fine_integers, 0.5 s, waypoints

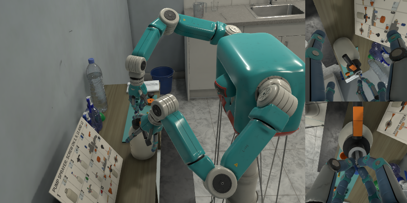R 499 -45 265, 5 -1 -100, 86 -51 4, 12, tips 0 -11 124, 13 0 123, 0 14 124, -11 0 124. L 478 176 289, 39 -44 -81, 82 57 8, 126, tips 0 72 123, 72 0 124, 0 -73 124, -73 0 123. Base. Camera 431 1061 981, 0 -85 -53, -100 5 -8
49923,-4458,26512,26989,15466,542,1157,0,-1110,12373,1304,0,12314,0,1387,12396,-1136,0,12373,47808,17571,28901,12039,22391,-2845,12610,0,7236,12341,7246,0,12351,0,-7258,12352,-7258,0,12309,0,0,0

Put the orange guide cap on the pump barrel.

49042,-9174,29510,23815,19983,310,6870,0,-4095,12361,4030,0,12322,0,4187,12367,-4083,0,12342,47745,17664,28954,12098,22313,-2830,12610,0,7313,12313,7183,0,12356,0,-7249,12358,-7264,0,12304,9,-5,5
